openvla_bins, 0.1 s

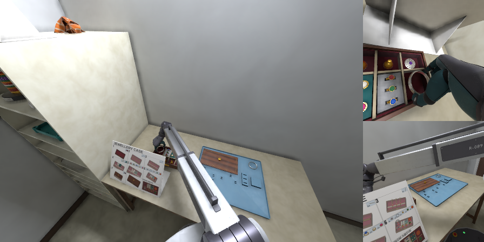R -189 240 1079, 9 74 67, -85 41 -33, 37, tips 15 7 122, 15 85 123, 7 32 70, -8 29 64, -17 31 57. Base. Camera 934, 0 -78 -63

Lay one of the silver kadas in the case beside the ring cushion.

128 134 132 128 128 128 59 128 128 128 128 128 128 128 128 128 128 128 128 128 128 128 128 128 128
